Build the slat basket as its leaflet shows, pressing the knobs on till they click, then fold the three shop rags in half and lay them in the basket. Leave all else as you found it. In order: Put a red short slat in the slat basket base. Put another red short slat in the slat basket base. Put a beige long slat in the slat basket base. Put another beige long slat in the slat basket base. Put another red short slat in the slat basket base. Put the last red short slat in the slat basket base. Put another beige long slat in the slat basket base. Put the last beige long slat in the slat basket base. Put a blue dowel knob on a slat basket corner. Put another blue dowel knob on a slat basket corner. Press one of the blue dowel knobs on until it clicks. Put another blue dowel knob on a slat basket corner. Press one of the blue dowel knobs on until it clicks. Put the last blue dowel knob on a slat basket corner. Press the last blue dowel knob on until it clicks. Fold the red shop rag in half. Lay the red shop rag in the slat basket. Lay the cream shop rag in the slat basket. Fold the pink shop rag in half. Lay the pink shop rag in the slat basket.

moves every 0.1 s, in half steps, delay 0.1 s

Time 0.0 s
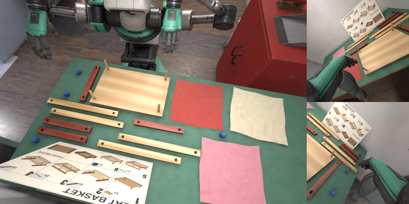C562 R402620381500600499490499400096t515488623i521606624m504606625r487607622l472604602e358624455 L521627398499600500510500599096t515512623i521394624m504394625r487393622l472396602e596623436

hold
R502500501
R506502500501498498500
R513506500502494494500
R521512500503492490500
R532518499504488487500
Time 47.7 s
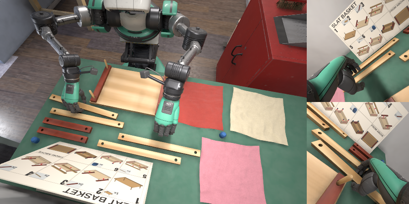C562 R422671337501600498485499401031t517524624i521570625m505572625r487568622l472569609e372630430 L514644304499600500527501596037t515479624i521427626m504427625r487426621l472424610e553626399

Rt498504500i500496500m500496500r501494500l500495500
Rl501495500
Rt499504500i500501500m500495500r500494500l501494500
Rt500499500m500496500r500499500l500495500
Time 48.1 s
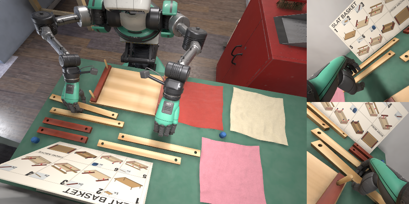C562 R422671337501600498486499401027t515526624i521568625m504568625r488563622l472564609e372630430 L514644304499600500527501596037t515479624i521427626m504427625r487426621l472424610e553626399

Rm500497501l500495500
Rm500497501l500495500
Rt500510498i500496499m500501500r500501499l500506500
Rt502523494i500490498m500499499
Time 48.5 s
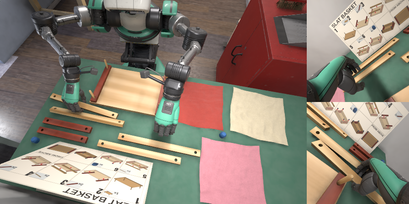C562 R422671338501600499486499401028t515524624i521570625m504564625r488562622l472558609e372630430 L514644304499600500527501596037t515479624i521427626m504427625r487426621l472424610e554626399

Rt503533488i499485496m500496497
Rt503529489i499486496m500493497r500496499
Rt502528489i499484495m500490496l500499500
Rm500490497
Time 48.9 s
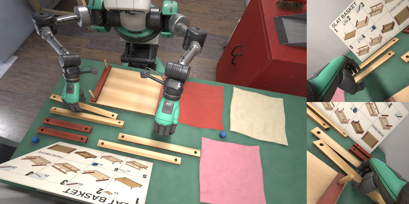C562 R422671338501600499486499401022t516530624i520569625m504566625r487564622l472566609e372630430 L514644304499600499527501596037t515479624i521427626m504427625r487426621l472424610e553626399

Rr501495498
Ri500484496
hold
hold
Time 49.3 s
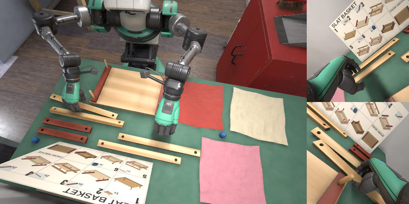C562 R422671338501600499486499401022t516530624i521568625m504566625r488563621l472564609e372630430 L514644304499600500527501596037t515479624i521427626m504427625r487426621l472424610e554626399

R498504499
R498502499
R498496499
R498490499
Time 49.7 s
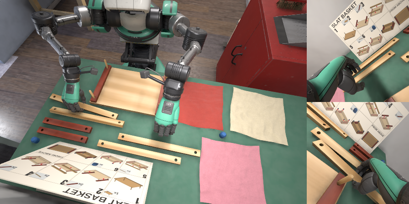C562 R422671337501600499486499401022t516530624i521568625m504566625r488563621l472564609e372630429 L514644304499600500527501596037t515479624i521427626m504427625r487426621l472424610e553626399

R498484499
R499480502e504486499
R501482502t501528489r500497499
R502484501
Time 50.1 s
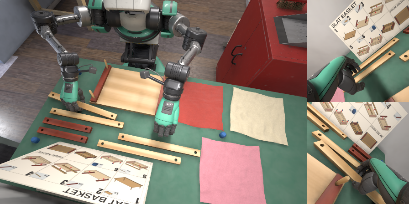C562 R422668338501600500486500401022t516530624i521568625m504566625r488563621l472564609e372628430 L514644304499600500527501596037t515479624i521427626m504427625r487426621l472424610e553626399

R500488500
R500492500
hold
hold
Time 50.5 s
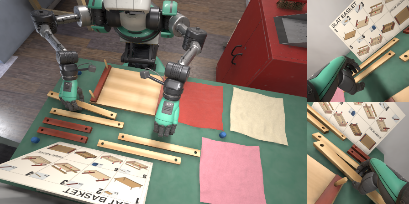C562 R422666337501600500486500401022t516530624i521568625m504566625r488563621l472564609e372627430 L514644304499600500527501596037t515479624i521427626m504427625r487426621l472424610e553626399

R499498502
hold
R500496500
R500492500
R500488500
R500478500
R502466501
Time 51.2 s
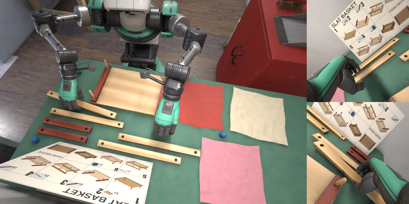C562 R422665337501600500486500401022t516530624i521568625m504566625r488563621l472564609e373627430 L514644304499600500527501596037t515479624i521427626m504427625r487426621l472424610e553626399

R502454501
R499446502
R500440500t500528489i500484495
R502438501e515472498
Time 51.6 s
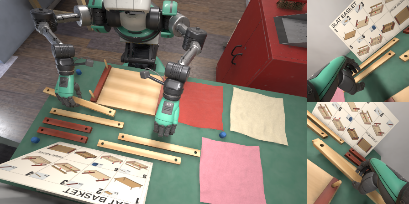C562 R422657337501600500486500401022t516530624i521568625m504566625r488563621l472564609e374624429 L514644304499600500527501596037t515479624i521427626m504427625r487426621l472424610e553626399

R505442504
R510448509
R520462517500498500500
R531470522
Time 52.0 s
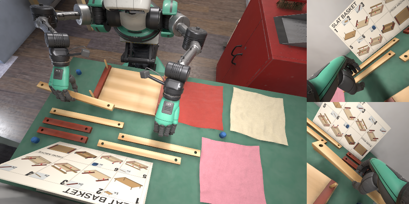C562 R423645338501600500486500401022t515530624i521568625m504566625r488563621l472564609e377620429 L514644304499600500527501596037t515479624i521427626m504427625r487426621l472424610e553626399

R541480529498498499500
R551488539498498499500
R556494542498496499500
R559496545e507484504
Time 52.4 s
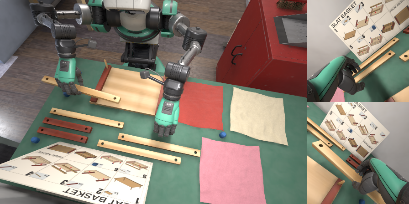C562 R431641344502600499487499401022t515530624i521568625m504566625r488564621l472564609e377617430 L514644304499600500527500596037t515479624i521427626m504427625r487426621l472424610e553626399

R559498545500496500500e510482503
R561500546500496500500m501490496e510486501
R562498544499496498500e513486498
R560500543
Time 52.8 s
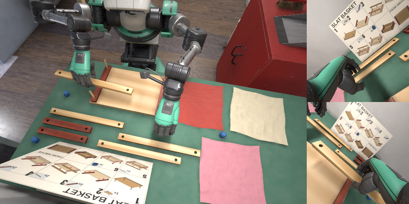C562 R444640354502600498490498401022t515530624i521568625m504566625r488564621l472564609e379614430 L514644304499600500527501596037t515479624i521427626m504427625r487426621l472424610e553626399

R560496543498496499500
R559498545
R559498545498496499500
R559498545
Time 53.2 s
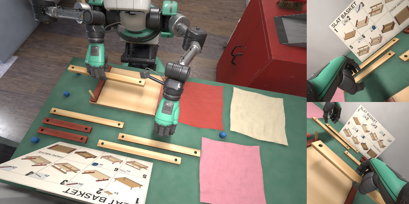C562 R456640363502600497492497400022t515530624i521568625m504566625r488564621l472564609e383612429 L514644304499600500527501596037t515479624i521427626m504427625r487426621l472424610e553626399

R559498545500496500500e526494483
R562498544498496499500e529498480
R560500543499496498500
R560500543
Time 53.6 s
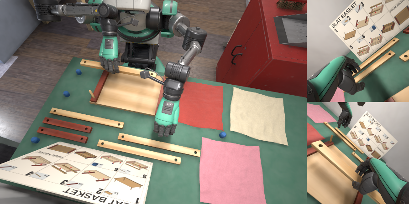C562 R468640372503600496495496400022t515530624i521568625m504566625r488564621l472564609e388610426 L514644304499600500527501596037t515479624i521427626m504427625r487426621l472424610e553626399

R556498542500496500500
R551502539
R541506531498498499500
R530508524499498498500
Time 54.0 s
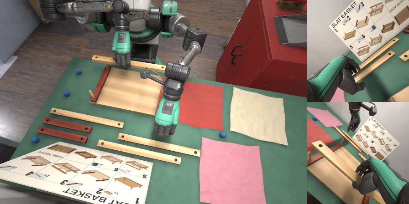C562 R480641381503600496497496400022t515530624i521568625m504566625r488564621l472564609e396607424 L514644304499600500527501596037t515479624i521427626m504427625r487426621l472424610e553626399

R519510514t501527490i499484495r500497500
R508510507
R503508503
R501504502r500496499
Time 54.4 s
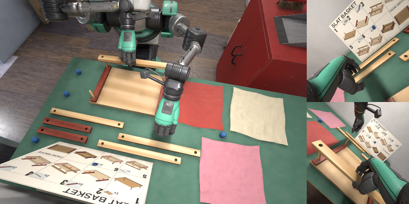C562 R485643385504600495498495400022t515529624i521568625m504566625r488564622l472564609e398607423 L514644304499600500527501596037t515479624i521427626m504427625r487426621l472424610e553626399

hold
hold
hold
R500502500499500502500
R501504502
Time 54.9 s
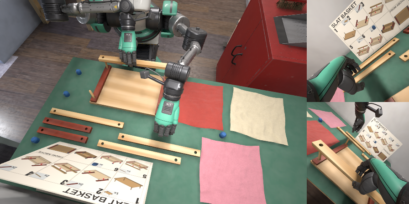C562 R485644385504600495498495400022t515529624i521568625m504566625r487563622l472564609e398607422 L514644304499600500527501596037t515479624i521427626m504427625r487426621l472424610e553626399

R501506502501502504500e508492502
R501508502501504504500
R503506503
R501506504501502502500
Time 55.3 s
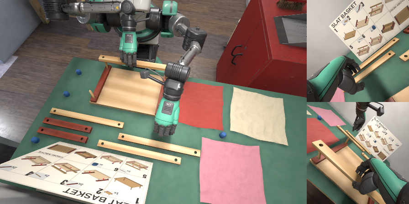C562 R485645385502600495497495400022t515529624i521568625m504566625r487563622l472564609e400606423 L514644304499600500527501596037t515479624i521427626m504427625r487426621l472424610e553626399

R499502502
hold
hold
hold
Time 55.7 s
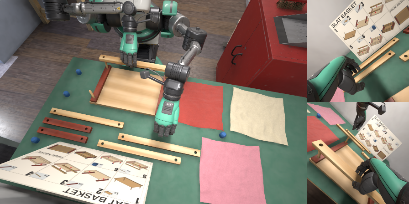C562 R485646385501600496496496400022t515529624i521568625m504566625r487563622l472564609e401606422 L514644304499600500527501596037t515479624i521427626m504427625r487426621l472424610e553626399

R501500502
hold
R499502502
R500504500499500502500
R500508500
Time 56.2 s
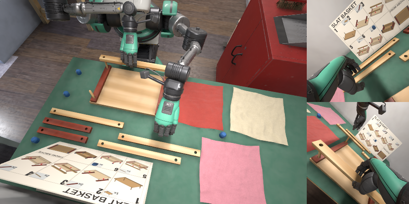C562 R485647385500600496496496400022t515529624i521568625m504566625r487563622l472564609e401606422 L514644304499600500527501596037t515479624i521427626m504427625r487426621l472424610e553626399

R500510500
R499512502
R499512502
R499514502t500527490m500489495r501495499
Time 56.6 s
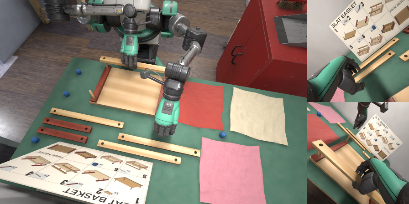C562 R485649385500600496496496400022t515529624i521568625m504566625r487563622l472564609e401607422 L514644304499600500527501596037t515479624i521427626m504427625r487426621l472424610e553626399

R500514500
R500512500
R499508502r500497499
hold
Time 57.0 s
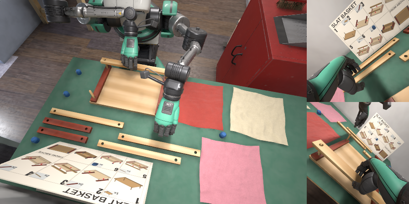C562 R485652385500600496496496400022t515529624i521568625m504565625r488563622l472564609e401608421 L514644304499600500527501596037t515479624i521427626m504427625r487426621l472424610e553626399

hold
R502498501
hold
hold
R499502502
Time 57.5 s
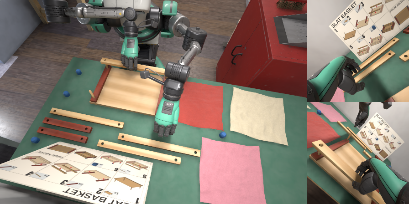C562 R485652385500600496496496400022t515529624i521568625m504565625r487563622l472564609e401608421 L514644304499600500527501596037t515479624i521427626m504427625r487426621l472424610e553626399

R499504502
R500510500
R500516500
R499520502
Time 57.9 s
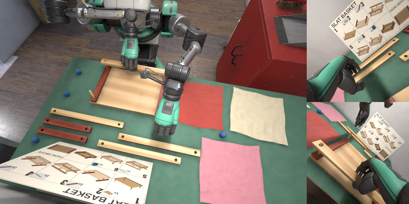C562 R485654385500600496496496400022t515529624i521567625m504565625r487563622l472564609e401608420 L514644304499600500527501596037t515479624i521427626m504427625r487426621l472424610e553626399

R499522502
R499522502e501502498
R501522502e501502498
R501520502e501502498
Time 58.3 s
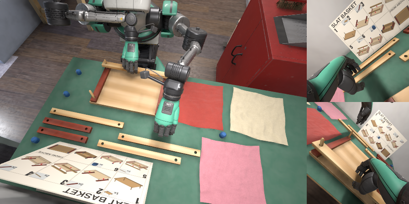C562 R485659385500600496496496400022t515529624i521568625m504565625r487563622l472564609e400610420 L514644304499600500527501596037t515479624i521427626m504427625r487426621l472424610e553626399

R502520501
R500514500
R499508502
hold
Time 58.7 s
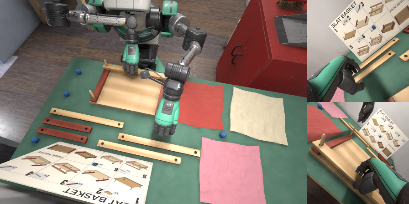C562 R485662385500600496496496400022t515529624i521568625m504565625r487563622l472564609e401610419 L514644304499600500527501596037t515479624i521427626m504427625r487426621l472424610e553626399

Rr501496499
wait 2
Rt500521494i500488497m501492497
Rt500507498i500496499m500497499r500499500
Rt500499500i500501500m500501500r500501500l500501500
Rt500499500i500501500m500501500r500502500l500502500
Rt500498500i500502500m500502500r500502500l500503500
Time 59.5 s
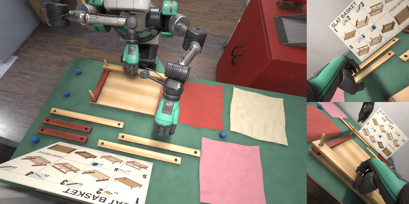C562 R485663385500600496496496400024t515528624i521569625m504566625r488564622l472564609e401611419 L514644304499600500527501596037t515479624i521427626m504427625r487426621l472424610e553626399

Rt500498500i500502500m500502500r500502500l500503500
Rt500493500i500506500m500506500r500507500l500507500
Rr500509500l500509500
Ri500503500r500507499
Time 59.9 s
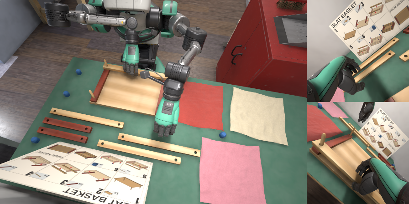C562 R485663385500600496496496400031t515525624i521572625m504569625r488567622l472569609e401611419 L514644304499600500527501596037t515479624i521427626m504427625r487426621l472424610e553626399

Ri500499500
Ri500498500
hold
hold
R500494500
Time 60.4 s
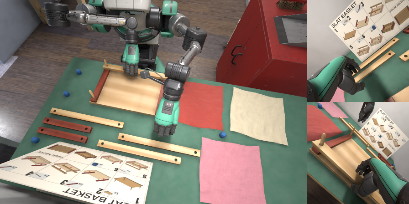C562 R485663385500600496496496400039t515520624i521574625m504573625r488574621l472576609e401611419 L514644304499600500527501596037t515479624i521427626m504427625r487426621l472424610e553626399

R500488500
R500476500
R500466500
R499456502
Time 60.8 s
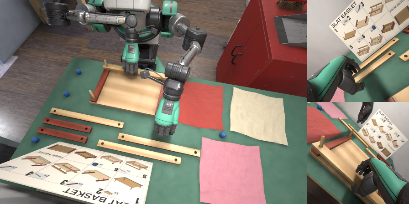C562 R485660385500600496496496400039t515520624i521573625m504573625r488574621l472576609e401610419 L514644304499600500527501596037t515479624i521427626m504427625r487426621l472424610e553626399

R499450502 Lt500502500i500498500m500497500r500498500l500498500
R500446500
R499446498e502480513 L500502500t500502500i500498500r500498500
R492450493 L500504500t500504500i500496500m500497500r500496500l500497499
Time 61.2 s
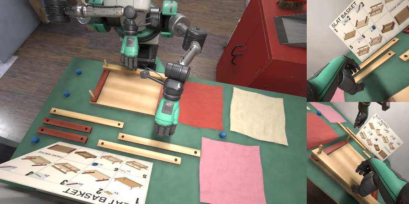C562 R485649385500600496496496400039t515520624i521573625m504573625r488574621l472576609e401608421 L514644304499600500527501596041t515481624i521425626m504425625r487425622l472422610e553626399

R481458488500502500500 L500506500t500502500i500498500m500498500r500498500
R467472477 L501510498t500506500i500495500m500495500r500495500l500495500
R456482468 L499514496500498500500t500502500i500498500m500498500r500498500l500498500
R443490460502502499500 L499514496t500506500i500494500m500494500r500494500l501497500
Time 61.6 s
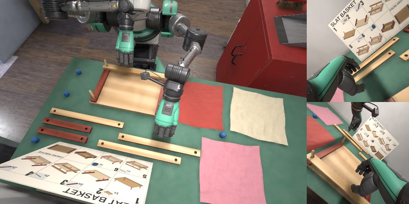C562 R480642382500600496495496400039t515520624i521573625m504573625r488574621l472576609e398606423 L514646303499600500527500596049t515485624i521421626m504421625r487420622l472418609e554627399

R437496453 L499512498t500502500i500498500m500498500r500498500l500499500
R433500452e459518512 L501512498t500507500i500494500m500494500r500494500l500493500
R431500452500502500500 L501514498500498500500t500502500i500498500m500499500r500499500l500497500
R431498452500504500500 L501514498t500507500i500493500m500494500r500494500l500494499
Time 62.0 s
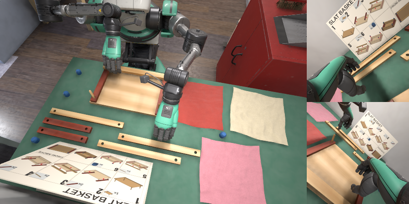C562 R467641372500600497494497400039t515520624i521573625m504573625r488574621l472576609e390610425 L514649302499600500526501596059t515490625i521416626m504416625r487415622l472413609e554628399

R433500452 L501514496t500502500i500498500m501498500r500498500l500498500
R433500452502504501500 L501514496t500507500i500493500m501493500r500493500l500496499
R433500452 L501512498500498500500t500503500i500498500m500497500r500497500
R433500452e478512512 L501512498t501508500i500493500m500492500r500492500l500494498
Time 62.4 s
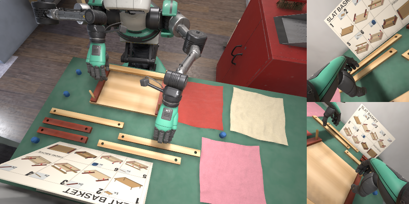C562 R453641361500600498491498400039t515520624i521573625m504573625r488574621l472576609e383614427 L514653302499600500526500597070t514496625i521410626m504411625r487410622l472410609e555630399

R433500452500502500500 L501512498t501503500i500497500m500497500r500497500l500495498e505500504
R431498452 L501514496500498500500t500507500i500493500m500493500r500493500l500492497
R434498450500502500500 L501512496t500503500i500497500m500496500r500497500l499495498
R434498450500504500500 L499514496t500505500i500496500m500495500r500495500l499494497
